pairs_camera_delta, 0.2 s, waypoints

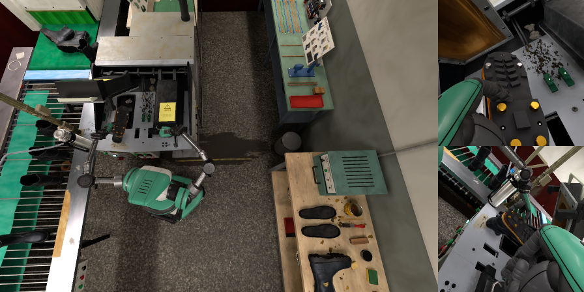R -413 -73 1318, -24 13 96, -97 -7 -23, 0, tips 21 44 80, 18 48 125, 7 44 74, -10 40 66, -22 38 60. L -881 -138 1498, 16 19 97, 11 97 -21, 83, tips 13 3 125, 23 -95 126, 6 -96 126, -10 -43 56, -22 -42 51. Base. Camera 2448, 1 -27 -96

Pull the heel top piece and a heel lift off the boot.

R: position x=+1 y=+1 z=-1 rotation rx=+0.0 ry=-0.3 rz=+0.1 thumb thumb_x=+1 thumb_y=+1 thumb_z=+0 index index_x=+0 index_y=+0 index_z=+0 middle middle_x=+0 middle_y=+0 middle_z=+0 ring ring_x=+0 ring_y=+0 ring_z=+0 little little_x=+0 little_y=+0 little_z=+0 | L: position x=-9 y=-1 z=-7 rotation rx=+1.6 ry=-0.2 rz=+0.0 grip=-16 thumb thumb_x=+2 thumb_y=-57 thumb_z=-7 index index_x=-1 index_y=+29 index_z=-1 middle middle_x=-1 middle_y=+27 middle_z=-4 ring ring_x=+0 ring_y=+1 ring_z=+0 little little_x=+0 little_y=+0 little_z=+0 | base forward=+0 left=+0 turn_left=+0.0
